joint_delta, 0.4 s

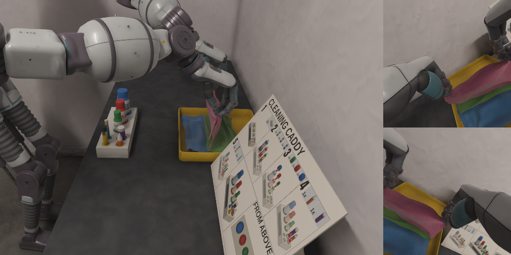R joints 81 54 -76 94 43 -53 52, 831 -314 171, 13 1 -99, 99 -1 13, 0, tips 21 50 153, 32 63 155, 7 62 154. L joints 88 15 -85 83 31 -72 74, 830 -116 171, 12 0 -99, -99 1 -12, 0, tips 20 -49 154, 30 -63 155, 6 -61 154. Torso joints 529. Base. Camera 686 -1106 611, 6 84 -54, 100 -4 6

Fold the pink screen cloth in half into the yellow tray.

R495492500486497508497500t504530486i497479490m500491495 L494496499486496510497500t506465485i499523489m501509495 B500500500
